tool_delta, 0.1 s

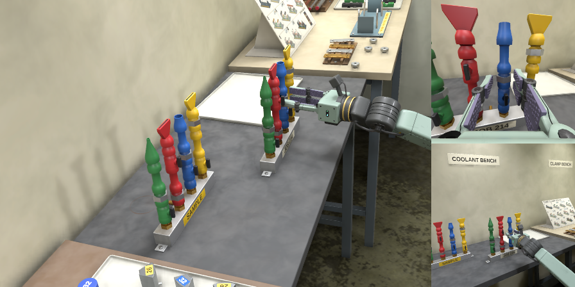R 135 595 1211, -82 0 57, 57 0 82, 41. Base. Camera 717, -6 50 86, 99 12 0

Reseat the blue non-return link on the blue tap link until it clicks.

R500501525500501500500 B500500500
